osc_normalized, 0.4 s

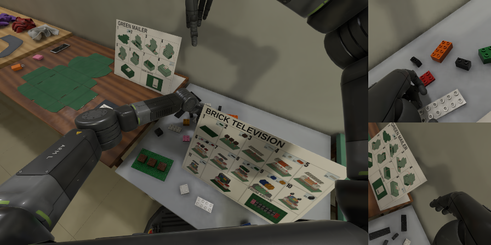R 559 -64 436, 0 0 -100, 100 0 0, 96, tips 15 -12 123, 21 106 124, 4 106 125, -13 107 122, -28 104 102. L 511 -142 30, -21 -10 -97, -70 71 8, 27, tips 16 -18 107, 16 -77 108, 6 -44 74, -10 -40 66, -21 -39 60. Base. Camera 87 -6 635, 58 -4 -81, -7 -100 0

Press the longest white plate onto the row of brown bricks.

[0.000, 0.000, 0.000, 0.000, 0.000, 0.000, -1.00, 0.000, 0.000, 0.000, 0.000, 0.000, 0.000, 0.000, 0.000, 0.000, 0.000, 0.000, 0.000, 0.000, 0.000, 0.000, 0.007, 0.003, -0.097, 0.000, 0.000, 0.000, 0.43, 0.000, 0.000, 0.000, 0.000, 0.000, 0.000, 0.000, 0.000, 0.000, 0.000, 0.000, 0.000, 0.000, 0.000, 0.000, 0.000, 0.000, 0.000]
